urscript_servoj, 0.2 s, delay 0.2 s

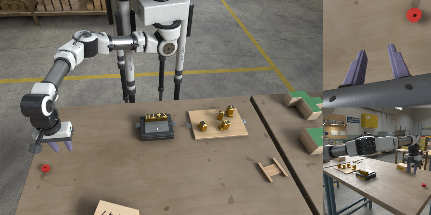R joints 93 101 -91 71 -79 93 -7, 577 -520 958, 0 1 -100, -26 -97 -1, 36. Torso joints 612. Base. Camera 1070 -355 1623, -62 26 -74, 36 93 3
servoj([1.6227, 1.7606, -1.5915, 1.2346, -1.3758, 1.6166, -0.1271])
rq_move(172)
set_torso([0.612])
set_base([0.000, 0.000, 0.0000])

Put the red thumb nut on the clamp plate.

servoj([1.4301, 1.7035, -1.6423, 0.7453, -1.4268, 1.6173, -0.4278])
set_base([0.000, 0.000, 0.0001])
